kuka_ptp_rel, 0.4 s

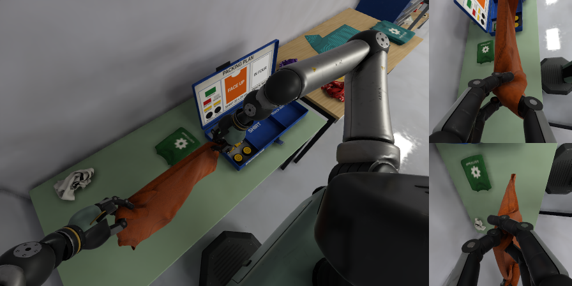R joints 119 52 -95 139 -71 5 1, 440 -128 483, 32 27 -91, -94 3 -33, 0, tips 0 2 143, 23 -12 140, 0 18 150, -23 -7 142. L joints 114 83 -96 135 -60 19 146, 443 214 495, 29 -56 -78, -93 1 -36, 0, tips 0 0 141, 23 12 140, 0 -12 151, -23 12 140. Torso joints 932. Base. Camera 191 115 1053, 38 -36 -85, -65 -76 3

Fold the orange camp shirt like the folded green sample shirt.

R: PTP_REL {A1 0.69, A2 -0.94, A3 0.50, A4 -0.16, A5 -0.85, A6 0.49, A7 1.11}
L: PTP_REL {A1 -0.01, A2 0.26, A3 0.09, A4 0.39, A5 -0.38, A6 -0.71, A7 0.96}
